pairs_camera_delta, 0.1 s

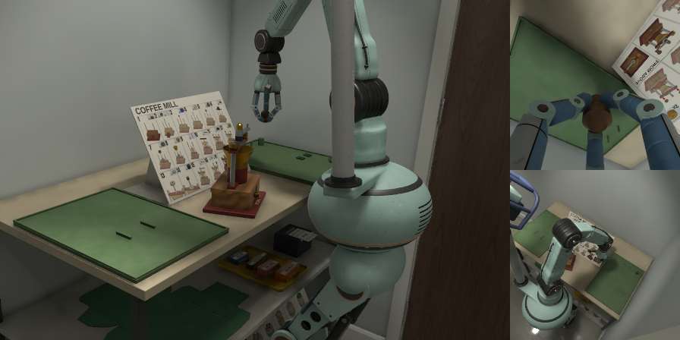R 37 -178 1681, -4 94 34, -86 -20 47, 13, tips 0 -12 146, 13 7 146, -14 8 146. Base. Camera 563, 6 -95 -32

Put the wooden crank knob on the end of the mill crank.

position x=-13 y=-7 z=-50 rotation rx=-1.2 ry=+3.5 rz=+1.7 grip=-12 thumb thumb_x=+0 thumb_y=+10 thumb_z=-5 index index_x=-12 index_y=-7 index_z=-7 middle middle_x=+14 middle_y=-9 middle_z=-8 | base forward=+0 left=+0 turn_left=+0.0
